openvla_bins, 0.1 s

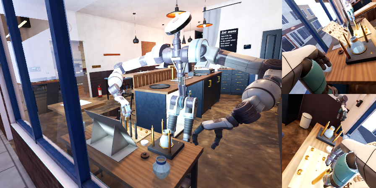R -133 179 1302, 9 98 18, 62 9 -78, 31, tips 21 33 154, 33 85 155, 9 83 154. L 338 260 786, -20 94 27, 96 24 -14, 68, tips 21 -14 153, 34 -102 155, 9 -102 154. Base. Camera 1338, -6 -97 -22

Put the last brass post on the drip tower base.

128 133 129 128 128 128 55 128 129 128 128 127 127 128 128 128 128 128 128 128 128 128 146 128 128 128 128 128 128 128 128 128 128 128 128
